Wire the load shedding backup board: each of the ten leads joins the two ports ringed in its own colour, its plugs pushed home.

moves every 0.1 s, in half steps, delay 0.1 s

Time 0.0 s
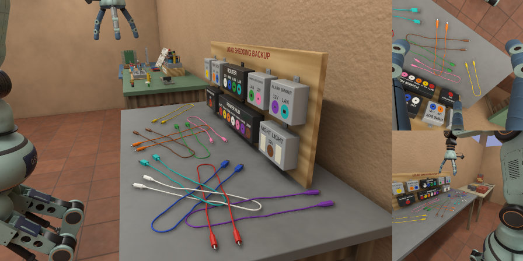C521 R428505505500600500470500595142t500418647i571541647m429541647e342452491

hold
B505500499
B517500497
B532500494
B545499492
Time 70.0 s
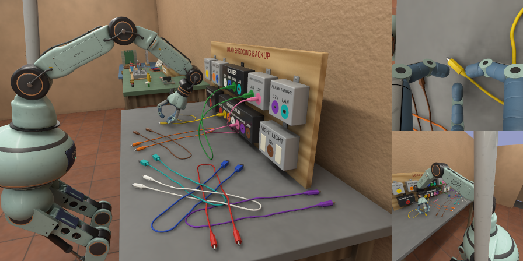C521 R458604554443582502582557498027t500479633i519511633m481511632e427501526

R497510500
hold
hold
hold
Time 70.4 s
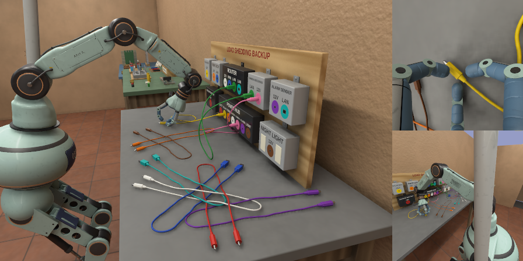C521 R457606554444583502583556498027t500479633i519511633m481510632e427502526

Rt500506500i496498500m504498500
R500502500
Rt500505500i495498500m504498500
R500502500t500504500i495497500m504498500
Rt500504500m504498500
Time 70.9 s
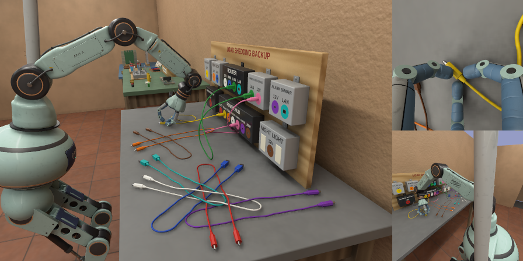C521 R457606554444583502583556498017t500485633i515508633m485508633e427502526

R500502500t500504500i496497500m504498500
Rt500499500i495497500m504498500
Rm501500500
Rt500501499i498499499m502499499
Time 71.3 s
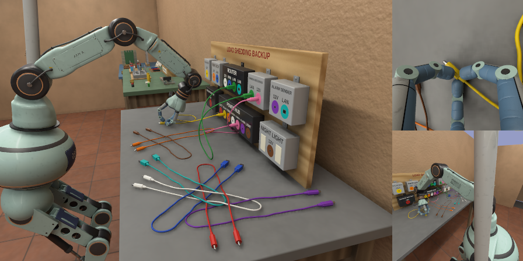C521 R457606554444583502583556498010t500486633i511506634m488507633e427502526

Rt500505498i496499496m504498497
Ri496498496m505498496
Rm505497496
R498494499t500501500
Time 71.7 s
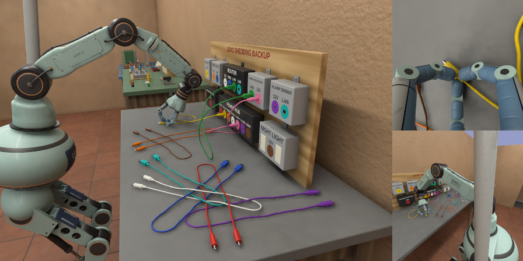C521 R457606554444583502583556498007t500489631i509505632m489506632e428502526

R498486499m505498497
R500472500
R500466500i497499498m503499498
R500476500
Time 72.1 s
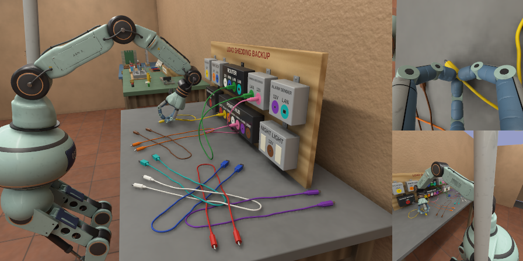C521 R457602554444583502583556498006t500489631i509504632m490505632e427500526

hold
hold
Rm503500498
R500496500i495499497m504499497
R500476500502504497500t500503499i493498495m507498496
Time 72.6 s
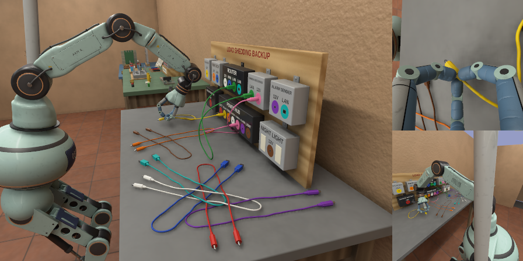C521 R457600553444583502583556498006t500489631i509504632m490505632e426498526

R500458503502508494500t500502499
R502454507505522494500
R506460512508534493500
R510466513509544494500t500501500
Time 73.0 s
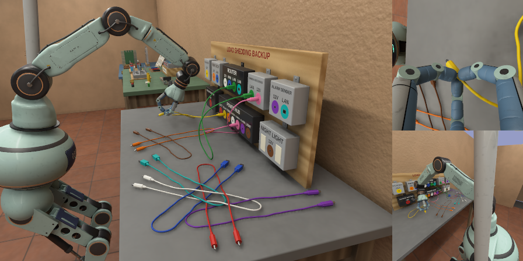C521 R457593555447585508584553492005t500490631i509505632m490505632e423491523

R511472516508550496500
R512474514508552496500m507498495
R514476515510552497500
R515476516508552499500
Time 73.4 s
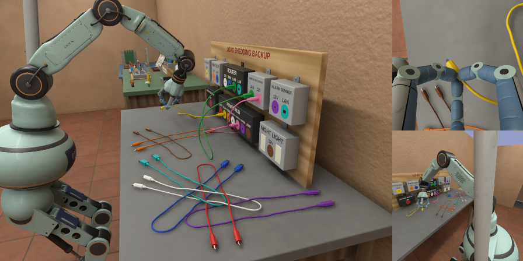C521 R460586558458585530578551465005t500490631i509505632m490505632e418483518

R514476518508552499500i492498494
R514474518510552497500
R514474518510552497500
R514474518508552499500
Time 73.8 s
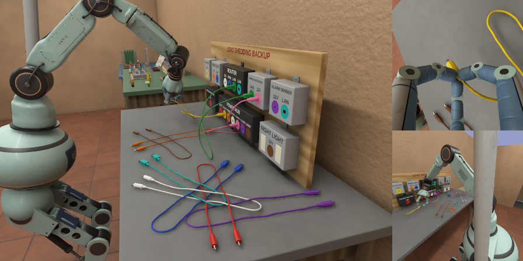C521 R464581563475583550560554440005t500490631i509505632m490505632e413475513

R516474519507552498500
R514474521507550498500m508498495
R516472522508552499500t500502499i491497493m509498494
R516474522508552499500i490497492m510497493
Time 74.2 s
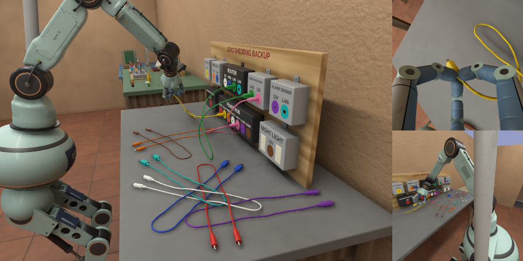C521 R468575567498580560534557425005t500490631i509505632m490505632e405468512

R518474523508552499500
R520474523510552500500
R522474524510552500500i489497492
R523476522509552502500
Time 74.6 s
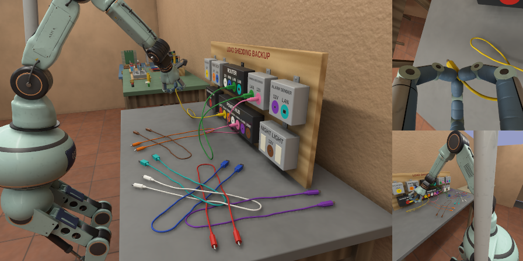C521 R474569573525576560499563422005t500490631i509505632m490505632e396462512

R523476522510552503500
R524478521510552503500t500506496i490495493m510495493
R527476520508552503500
R526476522508550503500
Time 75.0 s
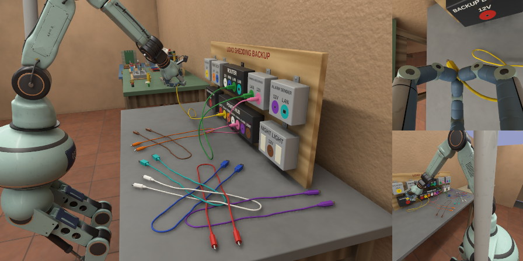C521 R479564577544573553471567432005t500490631i509505632m490505632e393460514

R526476522509550502500t500503499
R527474520512552501500
R526472519512552501500
R524474521510548500500
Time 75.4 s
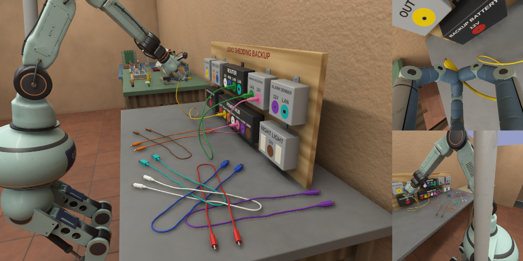C521 R485559581560571537447570453002t500493629i509504632m490504632e391460518

R523478520508544499500
R527486520508538499500
R534492521507532498500
R538502516505518496500
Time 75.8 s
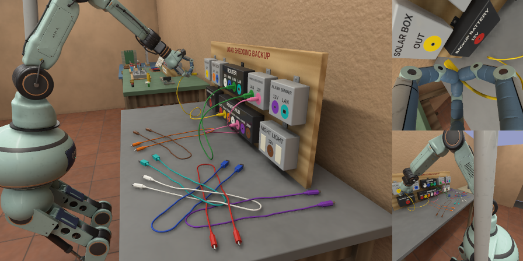C521 R491554585570568520435573478002t500493629i509504632m490504632e392463524

R536510512502508497500
R522508507
R508502503501500498500
hold
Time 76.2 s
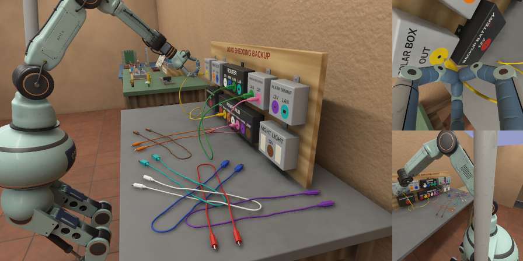C521 R498556587573567515434574486002t500493629i509504632m490504632e396467529

hold
R506502505500496497500
R511502508501494496500
R512502507
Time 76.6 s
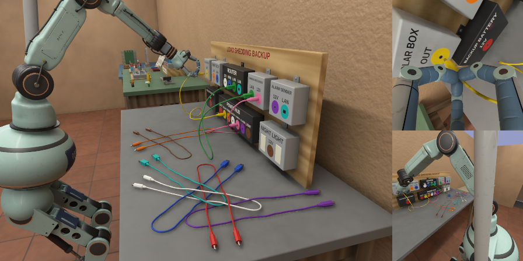C521 R499556588574566517436575485002t500493629i509504632m490504632e397468529

R512500504500498500500
R512500504
R512500504
R512498504
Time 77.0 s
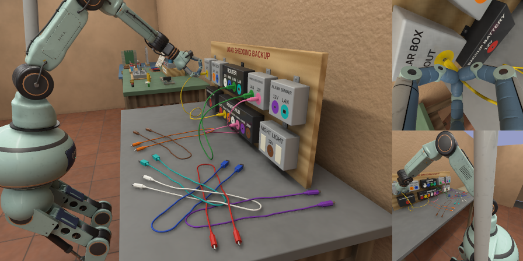C521 R501556589574565518436576484002t500493629i509504632m490504632e398469529

R515498504
R515500504
R516502505
R519502504
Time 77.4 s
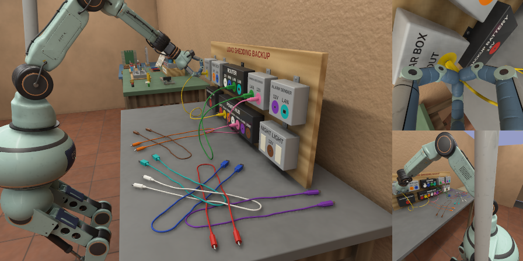C521 R503555589573565518436576484002t500494628i509505632m490506632e399470530

R519502504
hold
hold
R507502500m510493494
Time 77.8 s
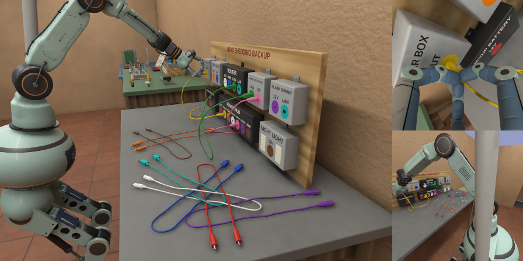C521 R504556590573565518436576484002t500495628i509506632m490507631e400471530

R500502500t500497502i494496496m506496496
R498500499t500490504i503501499m498501499
R497498498t500485505i509505501m492504501
R492494497t500486504i510506501m491505501
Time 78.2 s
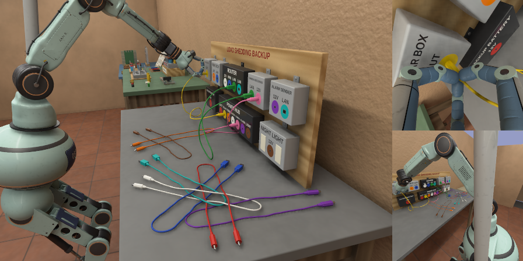C521 R504556590574565518437576484004t500492629i509505631m490506631e399470530

R490492497
R485482496t500497500
R481470496i501500500m499501500
R479456494502500497500
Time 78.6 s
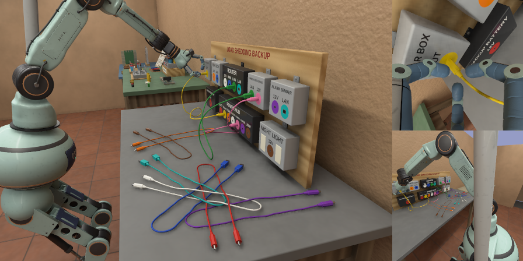C521 R501553589574565518437576484027t500478633i519511632m482511632e398468529

R476450492504498495500
R452460487
R424478481500502500500
R404494476499502502500
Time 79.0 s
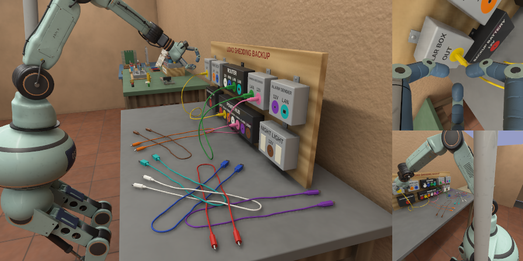C521 R494544587575563520439577485027t500478633i519511632m481511632e390462524

R395506470498500503500
R403514470
R416514475498500503500
R434514481
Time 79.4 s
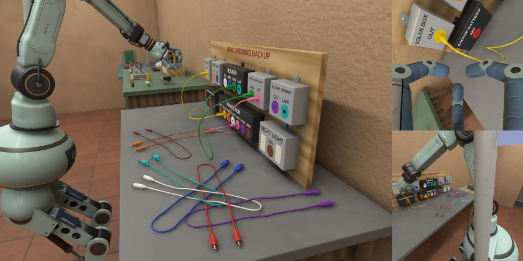C521 R473544582575564519438577485027t500478633i519511632m481511632e378454516

R452510487
R475506494
hold
R500502500
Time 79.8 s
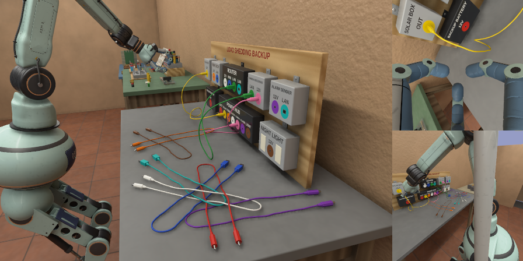C521 R462546578574565518437576484027t500478633i519511632m481511632e374452512

hold
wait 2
B500499500
B499496500
B499493500
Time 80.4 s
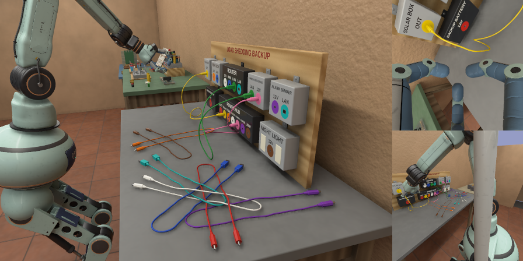C521 R462546578574565518437576484027t500478633i519511632m481511632e374452511

B500489500
B500484500
B499480500
B499477500
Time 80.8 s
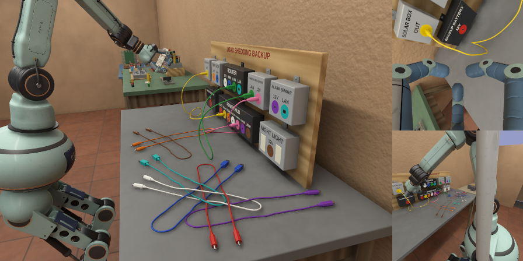C521 R463546574574565518437576484027t500478633i519511632m481511632e375452507

B499475500
B499472500
B499469500
B499467499
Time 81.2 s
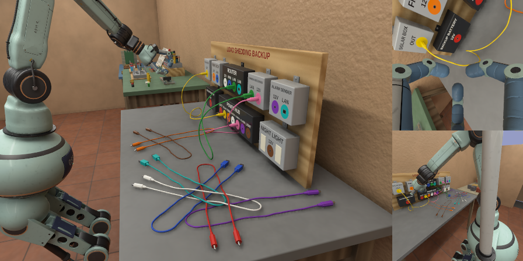C521 R466546563574565518437576484027t500478633i519511632m481511632e377452496

B499465499
B499463500
B499463500
B499462500
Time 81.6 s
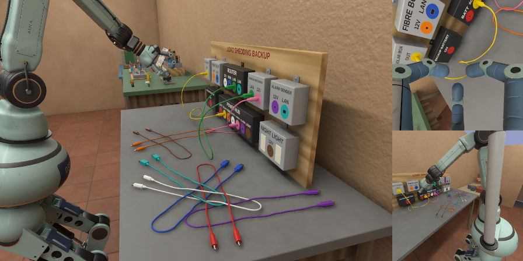C521 R470546548574565518437576484027t500478633i519511632m481511632e381452482

B499462500
B499463500
B499463500
B499464499
